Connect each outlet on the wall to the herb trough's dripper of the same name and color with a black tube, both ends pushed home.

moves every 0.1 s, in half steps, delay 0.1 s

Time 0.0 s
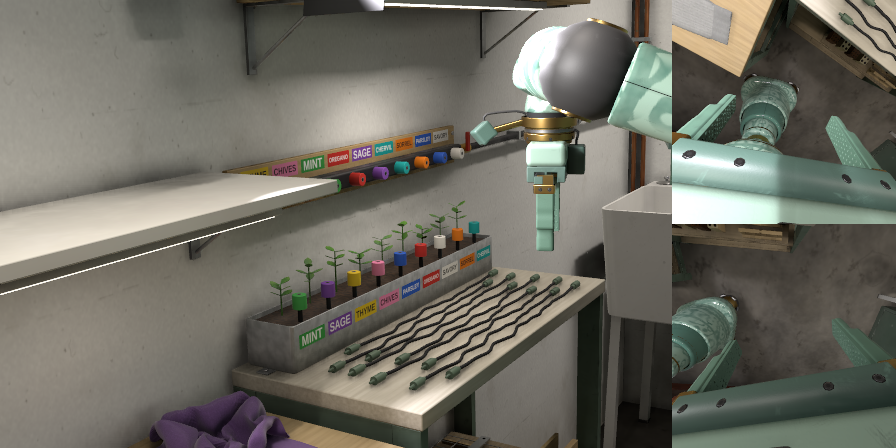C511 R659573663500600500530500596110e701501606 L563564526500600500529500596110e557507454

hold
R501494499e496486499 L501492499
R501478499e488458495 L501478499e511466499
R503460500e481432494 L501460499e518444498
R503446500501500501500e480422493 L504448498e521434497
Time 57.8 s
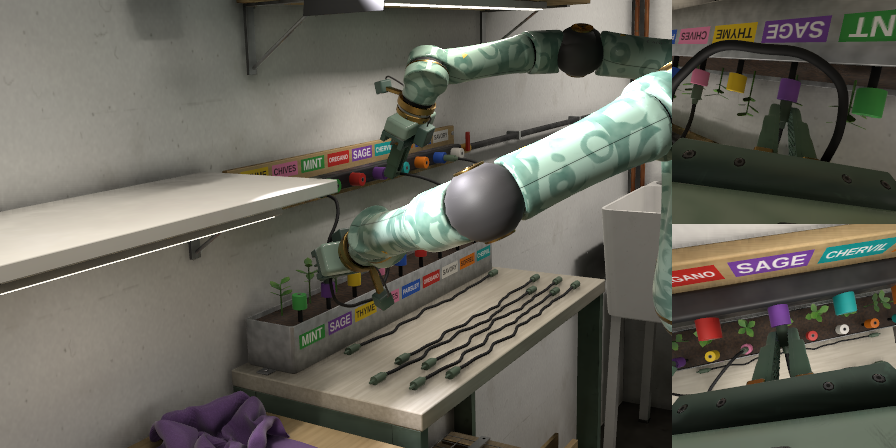C511 R521560653471588538555483582012e608505648 L489594602462546580410500457012e539545496

L497532503490500493500
L499536504487498496500
L499540504487498499500
L500540503494500503500
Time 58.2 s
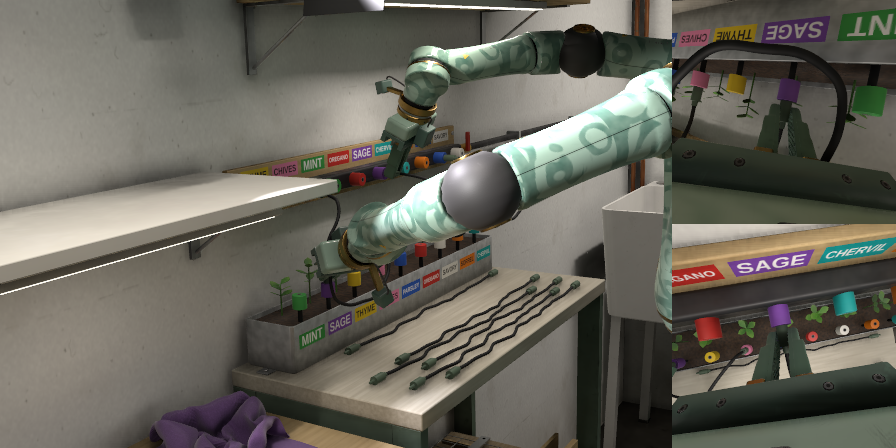C511 R521560653471587539555483581012e607505648 L489594602462548579410499457012e537542498

L500540500503500503500
L499542499506498497500
L499540499505498488500
L497540503498500482500
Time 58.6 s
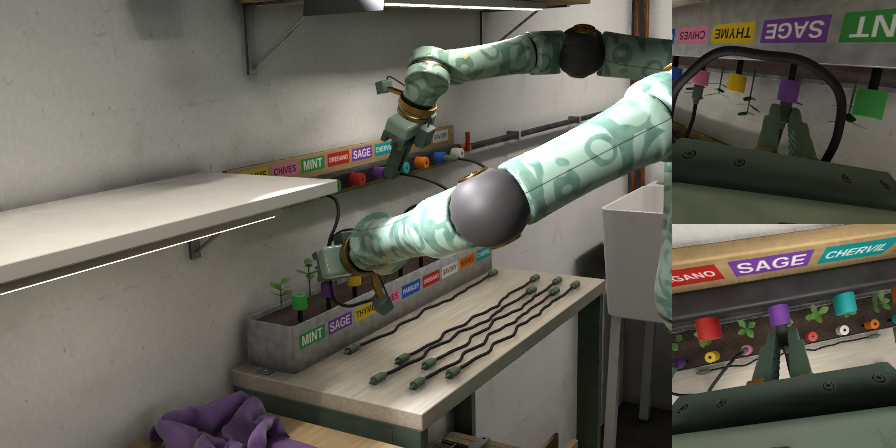C511 R521560653471587539555483581012e607505648 L489594602461542582410499457012e540547496

L497540503488500481500
L496542504479498484500
L497542506478498491500
L499540504489498498500
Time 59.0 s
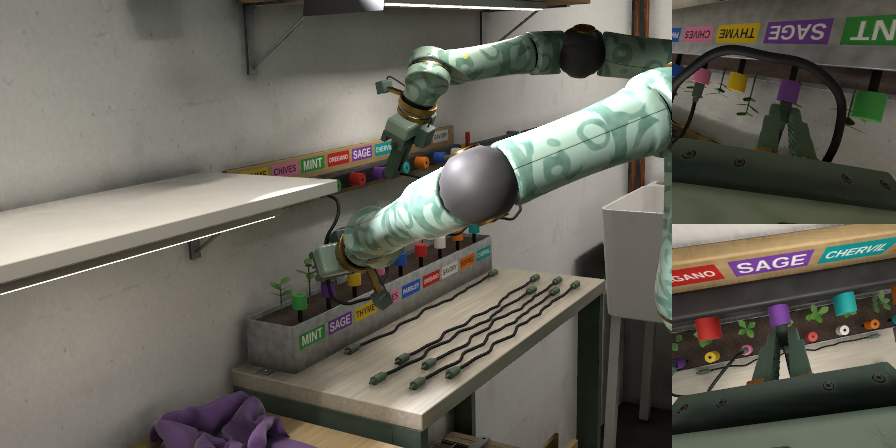C511 R521560653470587539555483581012e607505648 L489594602464546581409504458012e537540498

L500536503497498503500
L500516500502498504500
L501496499502498504500
L501492501
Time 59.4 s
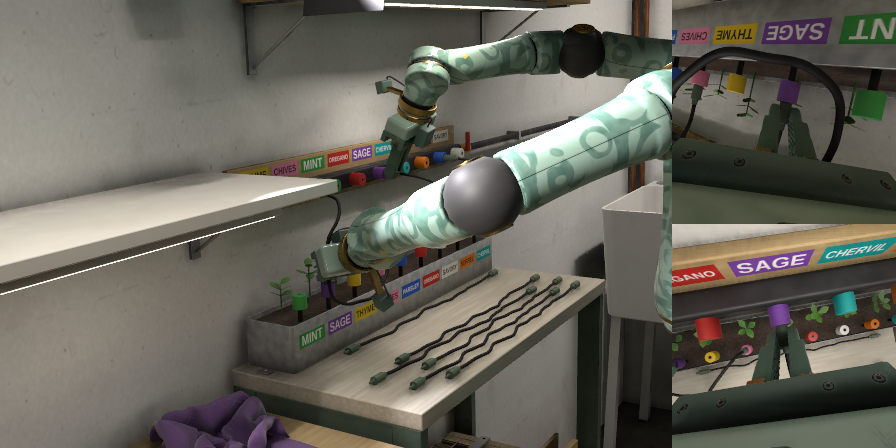C511 R521560653471587539555483581012e607505648 L489594602462546580410501457012e538544497

L501492501501500501500
hold
hold
R499498501500500500516 L500492500501500501516
hold
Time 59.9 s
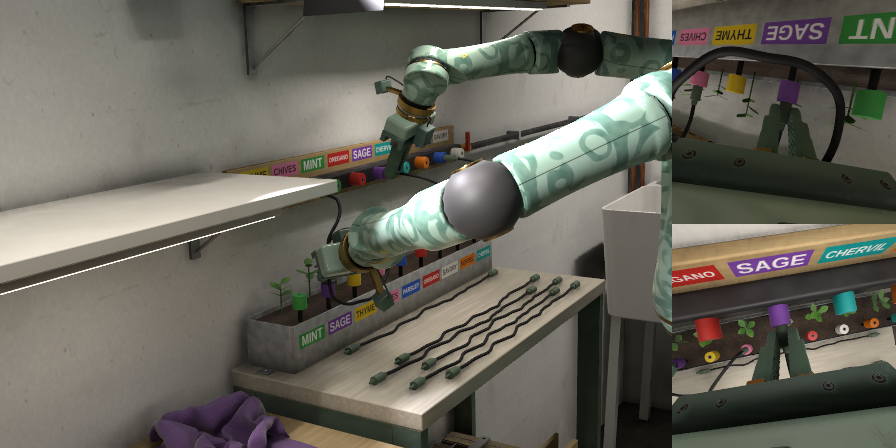C511 R521560653472588538556482581012e607505648 L489594602461546580410500456012e538544497

hold
hold
hold
R503500500
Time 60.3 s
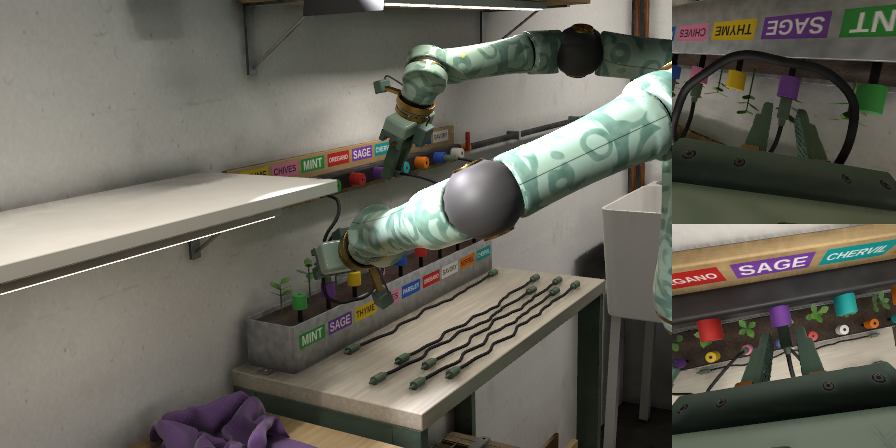C511 R521559653472588538556482581028e607505647 L489593602461545580410500456028e539544496

hold
hold
L503500500
hold
hold
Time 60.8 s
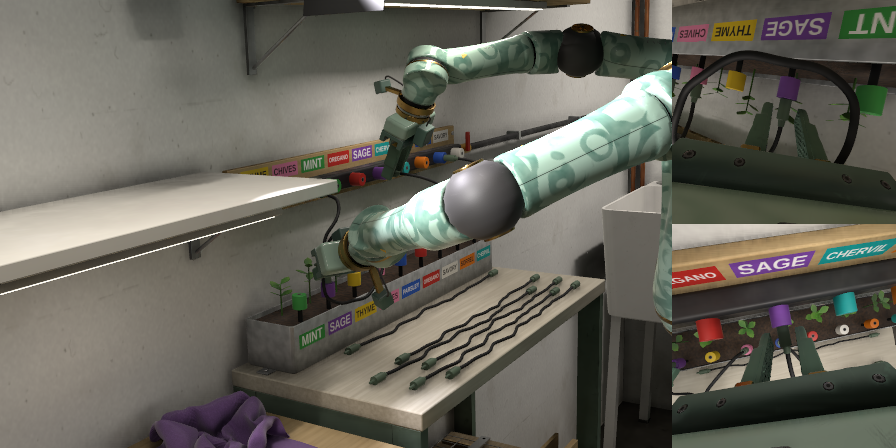C511 R521560653472588538556482581028e607505648 L489593602461545580410500456028e539544496

hold
hold
L501502499
L503502500
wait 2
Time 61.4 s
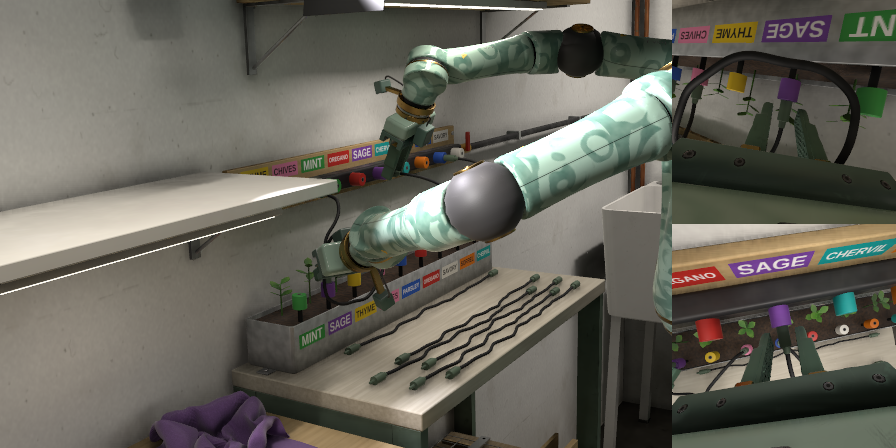C511 R521559653472588538556482581028e607505648 L489593602461545580410500456028e539545496

R522472488499502501494 L520470472500502500494
R543448477497508503492 L540440447499502501493
R564450477495514506500 L551414444497502503500
R573472485492518506500e538468553 L554404458496504502500
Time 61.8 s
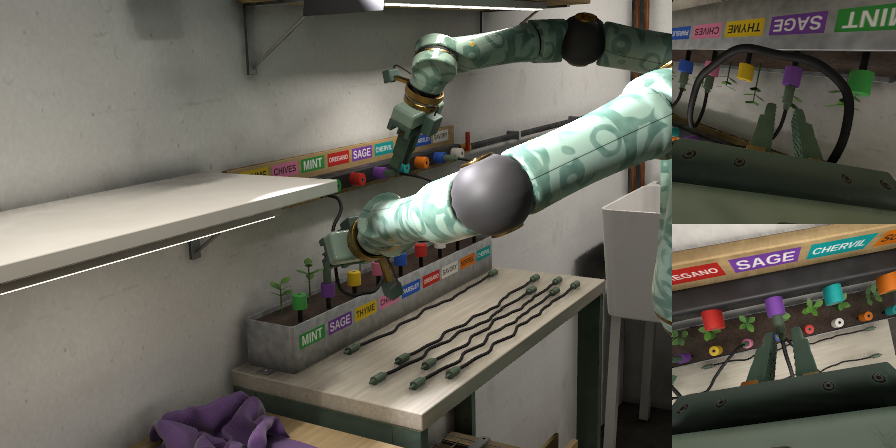C511 R524555651471588538558484580020e610500651 L492588597461545580410499457021e540542489

R576490496490522505500 L551398473494504500500
R578496500489524503500 L551396479494504500500
R582498499489524506500 L555402477493506502500
R586498497489524506500 L557412473492506503500
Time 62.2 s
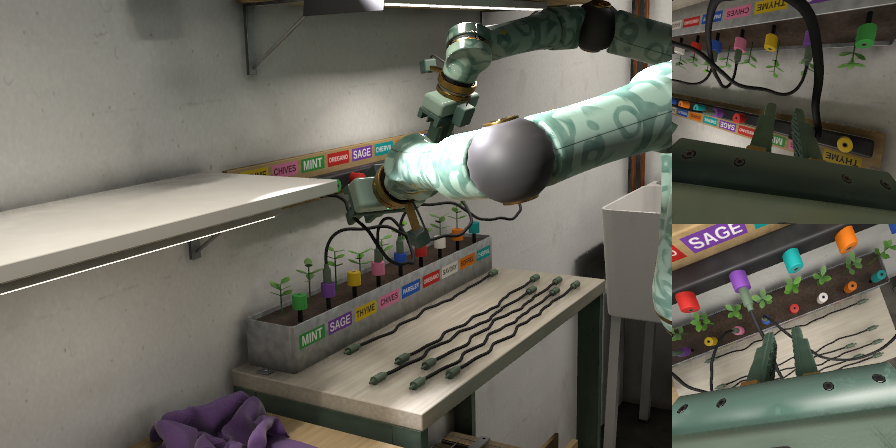C511 R542551649474589537571492570020e619494662 L504565590462548579409497459021e543531478

R591500504489524506500 L557428473490508505500
R593504511490524505500 L558442474489508503500
R597506518490524505500 L561462471486510504500
R603508520490524505500 L562478467485512505500
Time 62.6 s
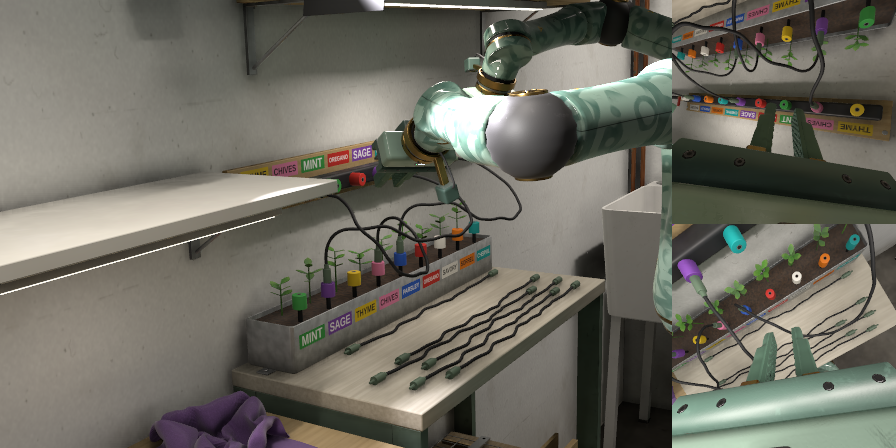C511 R560551650475590535582500558020e630491673 L516551584465552578407492464021e547523471

R608510527488524505500e578518557 L563500466482514508500
R608516530488524505500 L562520464479514508500
R605530536489526506500 L556538467478514507500
R597540536490524505500 L551550470478514507500
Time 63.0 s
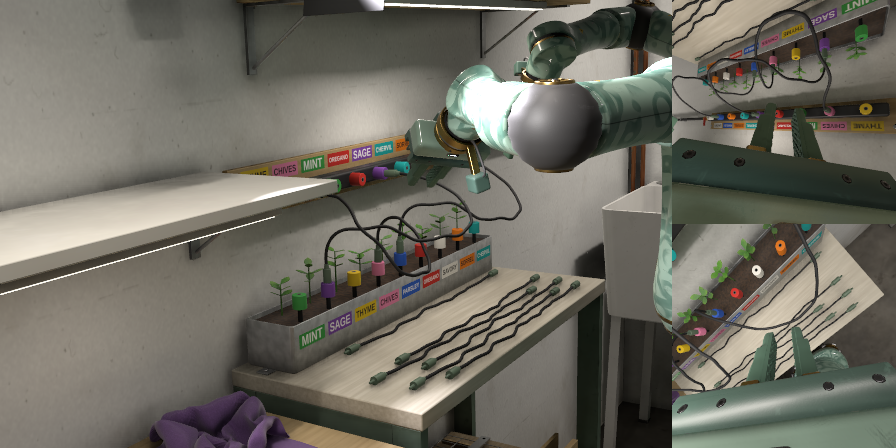C511 R582554656476592532590508543020e647494685 L528552577469560573405482474021e551521465

R590554535490524505500 L544562475478516507500
R581564535490524505500 L536570478478516507500
R574576537490526505500 L529578483478514507500
R564574534490522505500 L518558489485510505500
